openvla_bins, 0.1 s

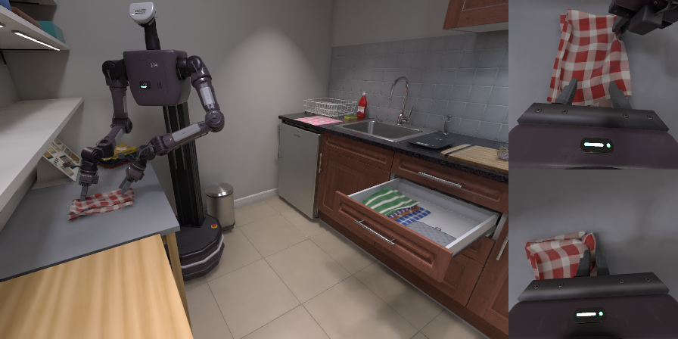R -803 134 1144, -24 97 4, -47 -15 87, 10. L -627 94 1159, -56 83 -1, -48 -31 82, 60. Base. Camera 1356, -2 -92 -39

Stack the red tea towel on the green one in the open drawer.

128 128 128 128 128 128 13 124 125 133 128 128 128 140 128 128 128
